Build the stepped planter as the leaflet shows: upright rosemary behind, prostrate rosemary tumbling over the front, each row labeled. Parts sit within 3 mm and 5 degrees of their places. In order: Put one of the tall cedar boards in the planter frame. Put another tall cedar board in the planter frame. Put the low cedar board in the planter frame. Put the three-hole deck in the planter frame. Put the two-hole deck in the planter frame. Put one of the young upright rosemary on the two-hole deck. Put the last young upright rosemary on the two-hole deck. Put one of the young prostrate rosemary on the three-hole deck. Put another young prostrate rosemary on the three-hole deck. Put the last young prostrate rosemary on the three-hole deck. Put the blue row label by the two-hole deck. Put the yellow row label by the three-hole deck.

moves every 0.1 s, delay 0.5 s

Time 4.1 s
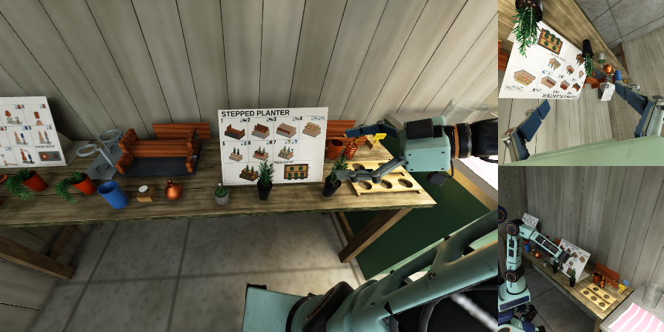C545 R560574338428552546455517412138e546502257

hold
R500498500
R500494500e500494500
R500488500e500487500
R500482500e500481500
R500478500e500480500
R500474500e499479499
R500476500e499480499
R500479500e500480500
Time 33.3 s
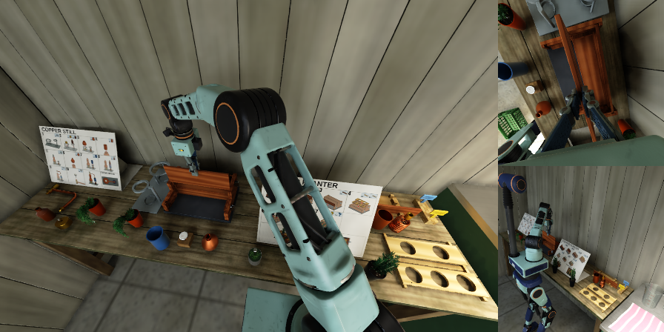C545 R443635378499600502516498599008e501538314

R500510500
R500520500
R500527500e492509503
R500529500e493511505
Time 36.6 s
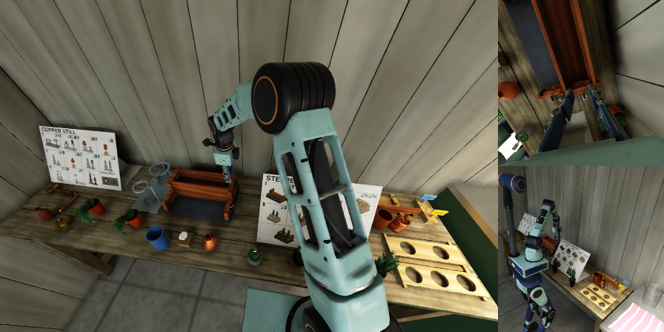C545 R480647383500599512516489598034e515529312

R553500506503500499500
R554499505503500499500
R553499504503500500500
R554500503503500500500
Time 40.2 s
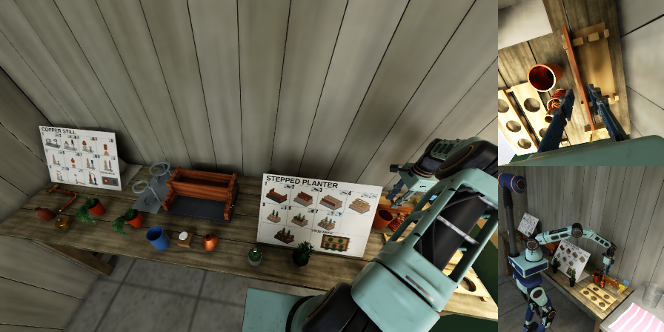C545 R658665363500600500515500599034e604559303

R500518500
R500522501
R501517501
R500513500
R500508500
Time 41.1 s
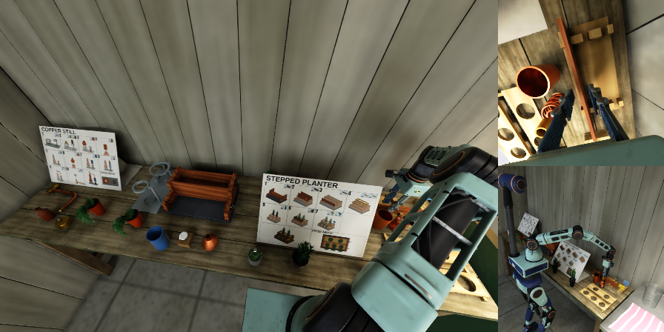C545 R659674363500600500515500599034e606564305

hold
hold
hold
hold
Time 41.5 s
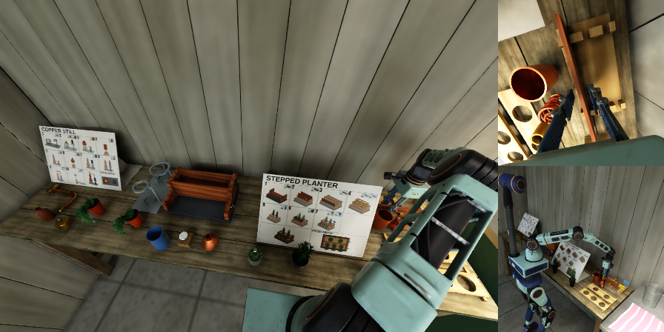C545 R659676363500600500515500599034e606566305

hold
hold
hold
R500488500
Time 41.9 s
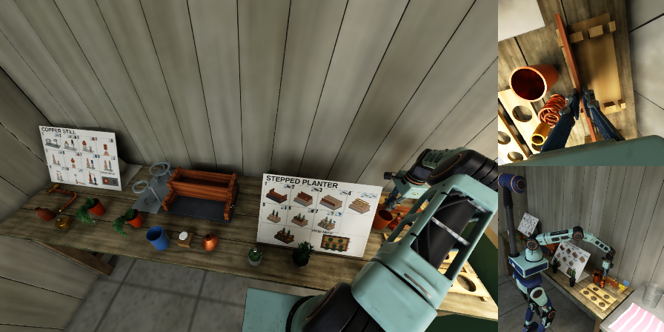C545 R659676363500600500515500599009e606566305

R500474500
R500459500
R500450500
R497448501
R494449502
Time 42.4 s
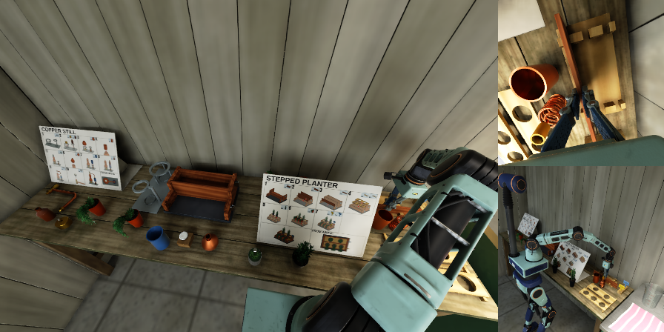C545 R659676363500600500515500599008e606566305

R485458505
R476469508
R466483512
R457492515
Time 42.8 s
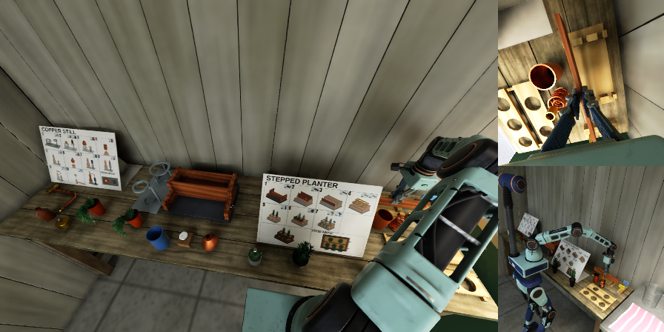C545 R659660363500600500515500599008e604556302

R451498516
R450499517
R451500517
R450500517
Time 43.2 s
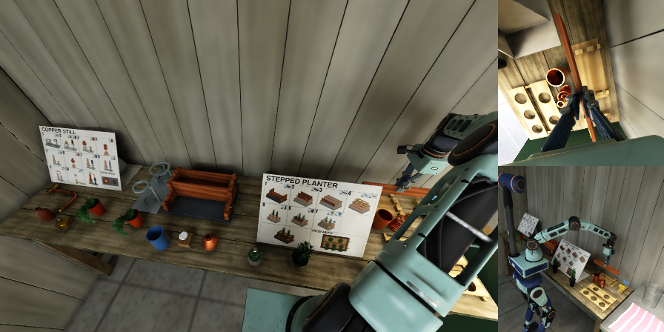C545 R652641365500600500515500599008e598545300

R449500517
R449500517
R449499518
R450499517
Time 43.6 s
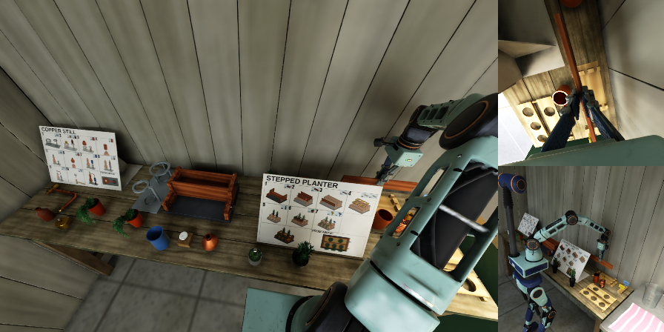C545 R632639372501600500515500599008e588537302

R450500516500500501500
R450500516
R448500515
R448499513
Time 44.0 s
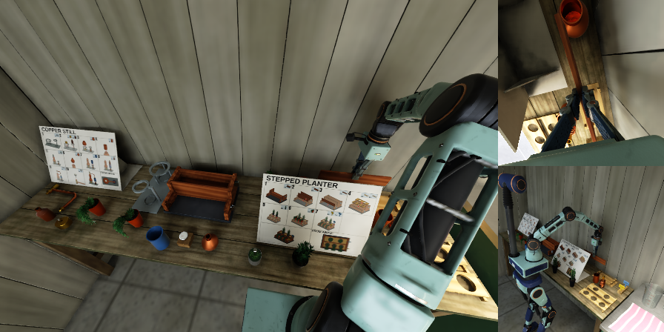C545 R610640379500600500515500599008e579532306

R449499511
R448500508
R447500505
R447499502
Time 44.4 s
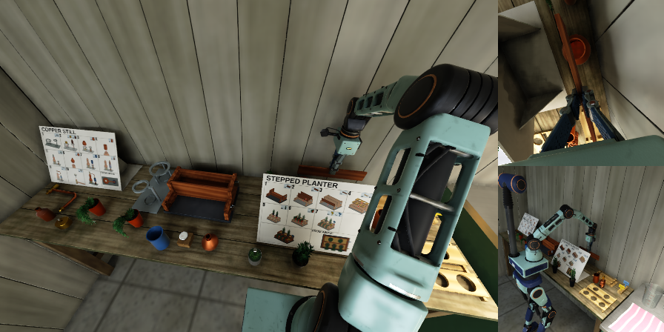C545 R588640386500600500515500599008e569530310

R447499499
R446500495500500501500
R448500493
R447499490
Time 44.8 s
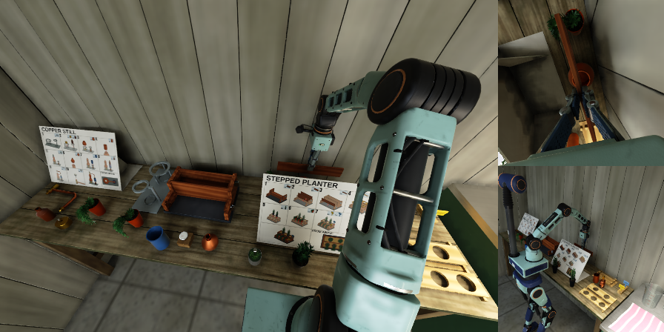C545 R565639391499600500515500599008e560529313

R449500488
R449500485
R448499484
R450499483
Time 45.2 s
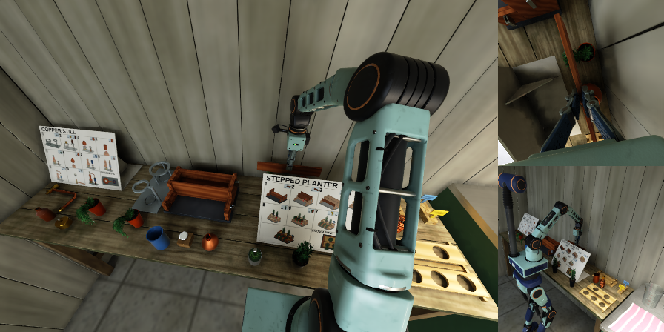C545 R542639391499600500515500599008e550527314

R450500483
R449500483
R450500484
R449500483
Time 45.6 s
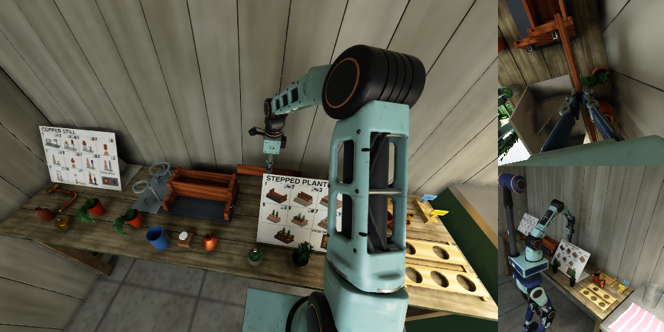C545 R518639385499600500515500599008e540525312

R450500483501500501500
R449499483
R449499483
R449500483
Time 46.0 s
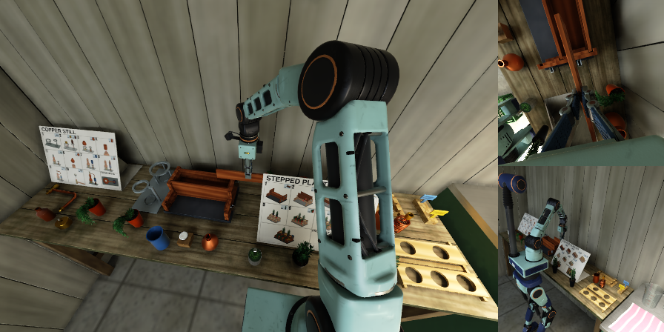C545 R493639377499600500515501599008e528524310

R450500484
R451501484
R456506485
R462512487500501501500
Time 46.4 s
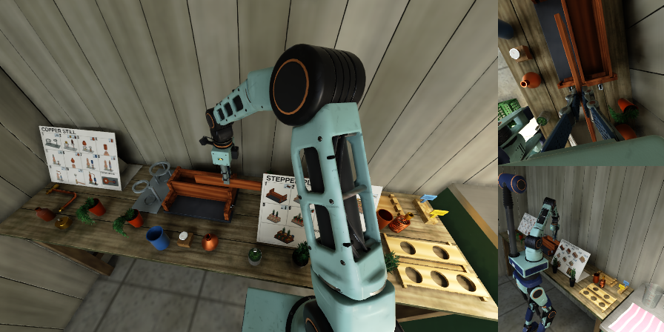C545 R474639370498600500516500599008e521524309

R472523491
R484532495
R493531498
R498523499
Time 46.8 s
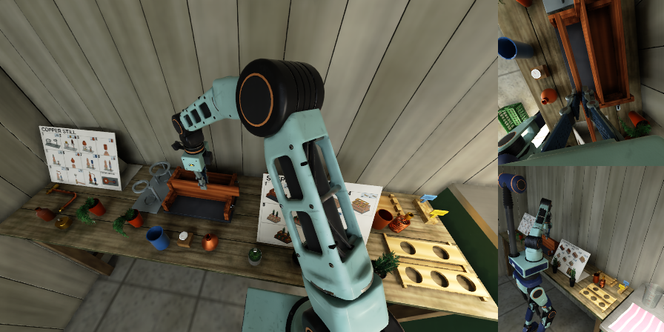C545 R452639363498600500515500599008e509528309

R500515499
R501509500
R500504500
hold
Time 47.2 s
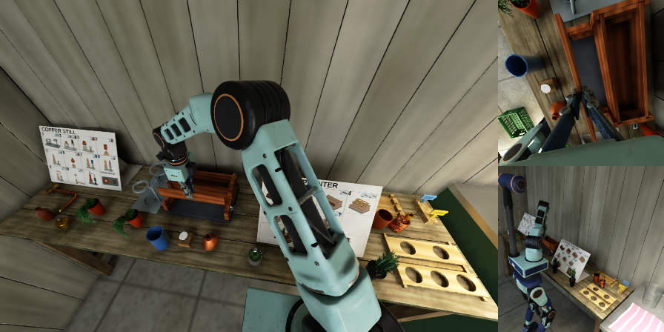C545 R439649358498600500516500599008e500535311

hold
hold
hold
R501502501
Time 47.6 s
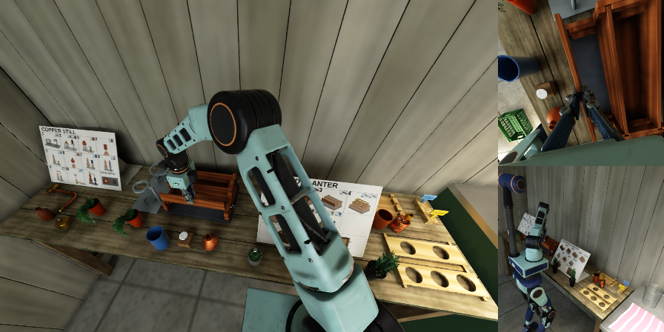C545 R439656358498600500516500599008e499538313

R502505502
R502506502500501500500
R502505500
R502504499
R502504500
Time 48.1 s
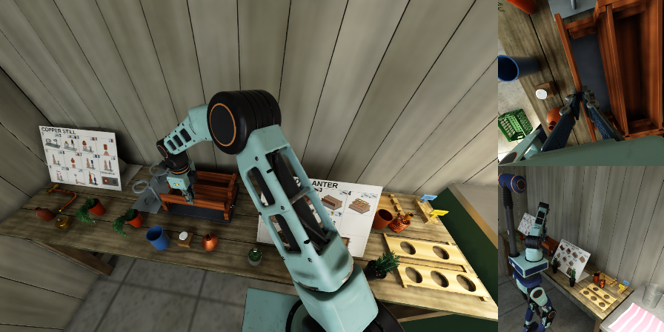C545 R439657358498600500516500599008e499538313

R501505500500500498500
R499506500
hold
hold
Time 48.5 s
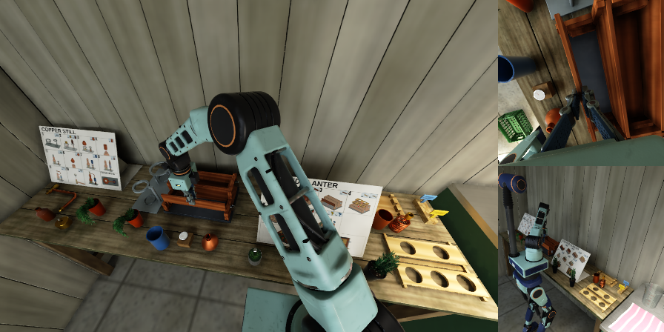C545 R440659359498600500517500599008e498539313

hold
R500500500
hold
hold
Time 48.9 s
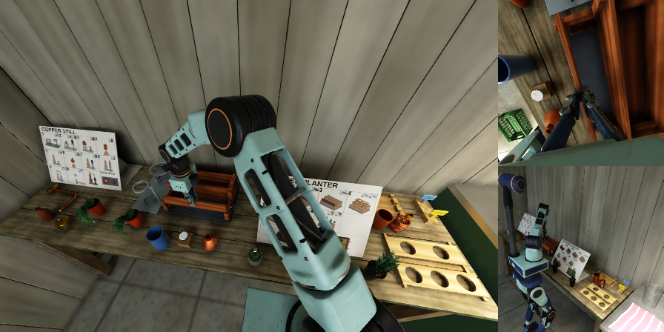C545 R440661358500600500517500598008e497541314

R500510500
R499521500
R499525500
R499521500
R500514500
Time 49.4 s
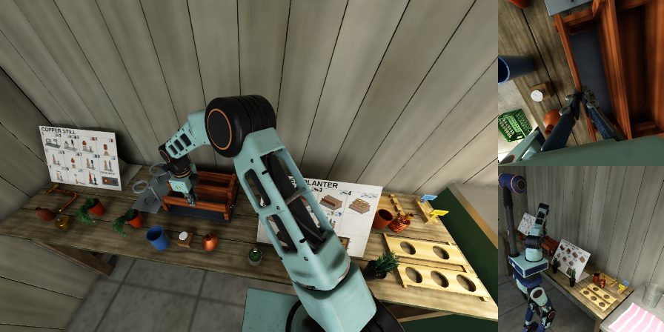C545 R440661359500600500517500599008e497541314

R500508500
R500504500
hold
hold
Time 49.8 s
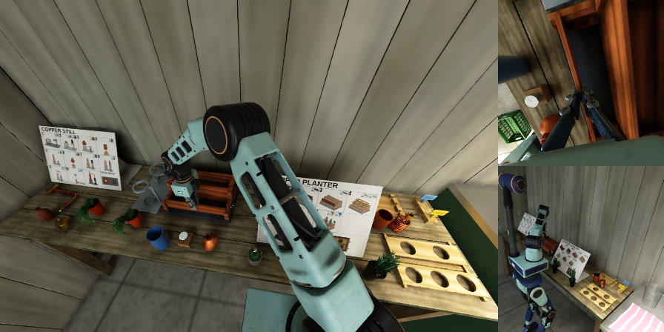C545 R440670359500600500517500599008e495545316

R500501500500500499514
hold
hold
hold
R500493500
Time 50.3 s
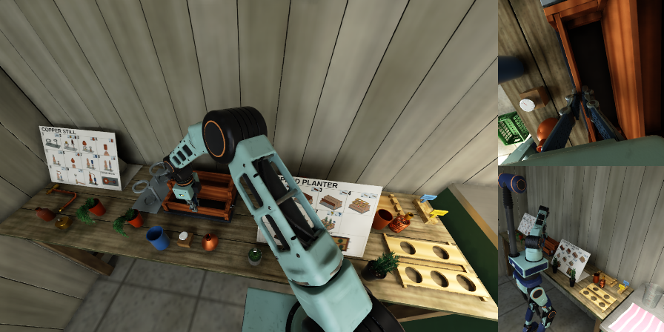C545 R439673359500600500517500599008e494547317

R500482500
R502468500
R507457499500501500500
R514455500500503501500
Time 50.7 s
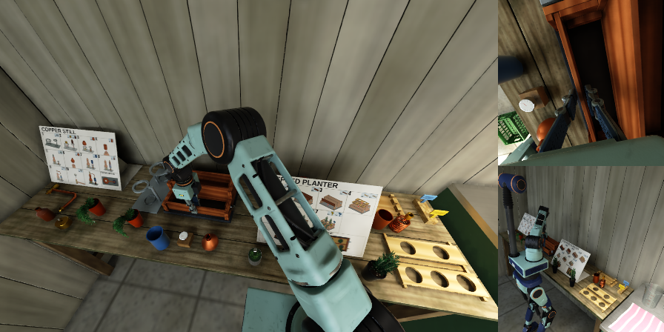C545 R440673359500600500517500599022e494548317

R524461500501504501500e520469484
R534470500501506500500
R543477499501507500500
R548483499501508501540
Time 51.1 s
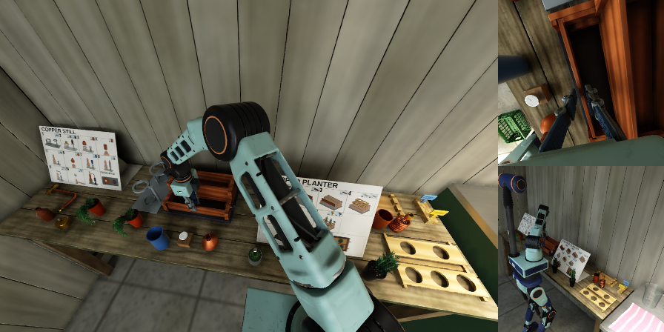C545 R440666359500600500517499599022e496543315

R550485500501509501540
R551485500501509501540
R549485499501509501540
R550484499501509500540
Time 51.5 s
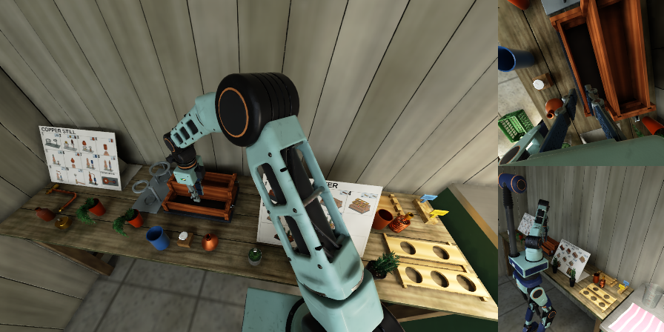C545 R450648359499600502523498597022e505529308

R551484499501510500540
R551485500501509501540
R551485500501509501540
R551484500501509501538
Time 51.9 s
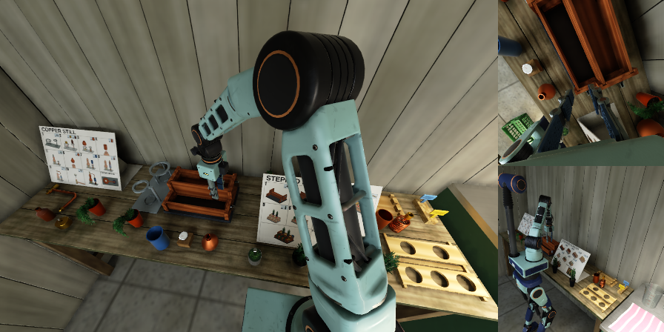C545 R474640359497600505537496593050e521516298

R551484499502509501500
R549485499502509500500
R549485499501510500500
R550485499501510501500
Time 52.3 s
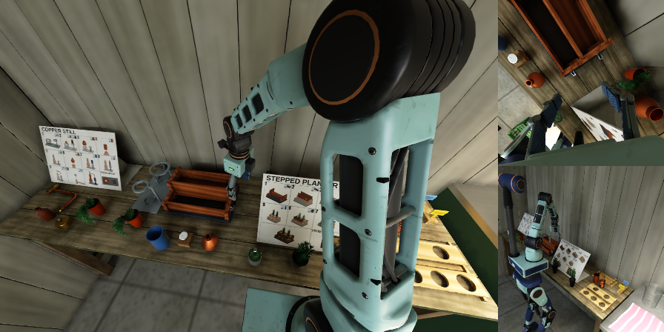C545 R493634358496600508549495587100e528511291

R552486497501509501500
R550488495501509501500
R550490493502509501500
R551492490502510500500
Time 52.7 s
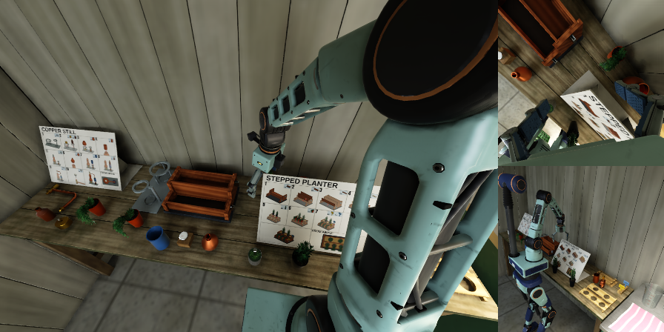C545 R518627358495599512562493579138e537505279

R551494487502510501500
R549497486501509501500
R549499483501510501500
R549501480502510501500
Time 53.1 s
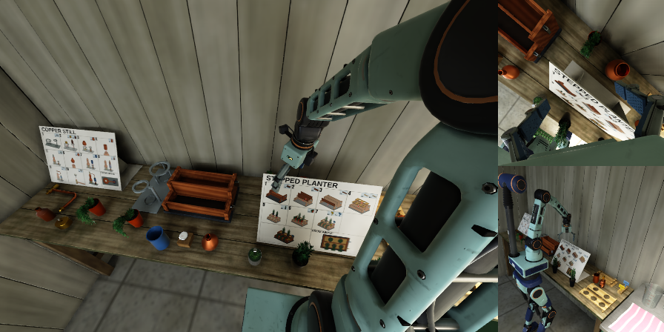C545 R538621357495599515571494570138e540504274

R547502478502509500500
R547504476501509500500
R545507475501510501500
R544509474502510501500
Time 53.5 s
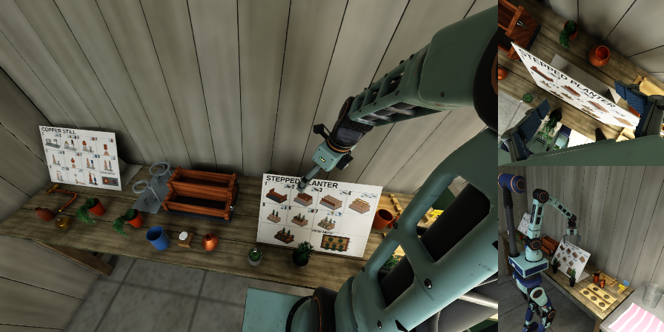C545 R560618352495598518580493559138e543503268

R543509473502509501500
R544509471501509501500
R543509472501509501500
R544509472502510501500
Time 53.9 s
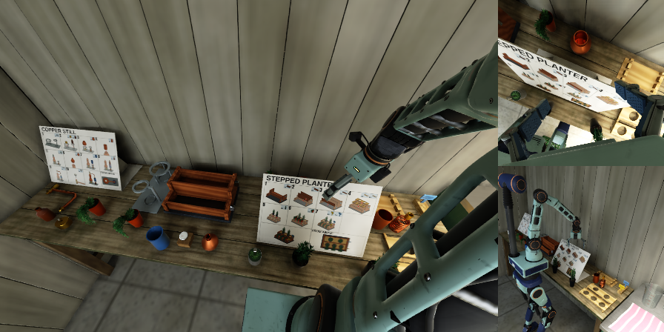C545 R581619343496598522588493547138e546502265

R543509472502510501500
R543509472501509501500
R543509473501509500500
R544510472502510500500
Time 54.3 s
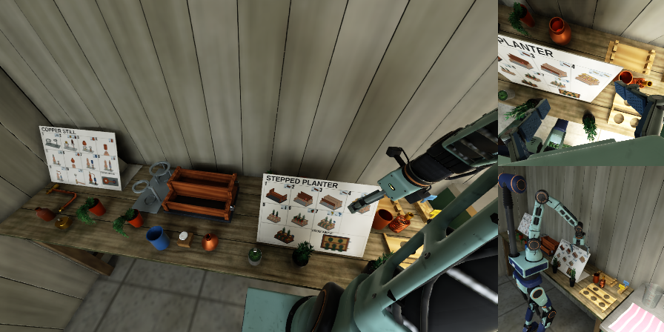C545 R601623331497597525594494534138e550503266

R544510472502510501500
R543509473502509501500
R543509473501509500500
R543509472501509500500
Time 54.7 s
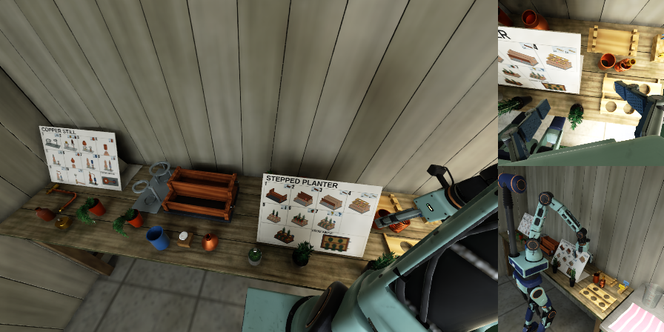C545 R620627319498596528598496520138e559505269

R543509473502509501500
R538511475502508501500
R532513479501507500500
R525521484501506500500
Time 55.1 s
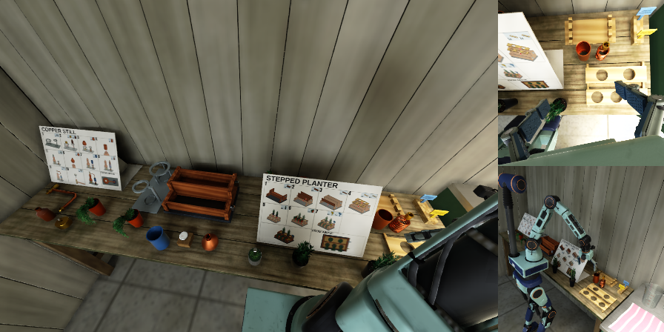C545 R639631306501595531600497506138e572510271

R520535488501505500500
R515547491e530525502
R510551494500502499500e528526502
R506550497e525526500
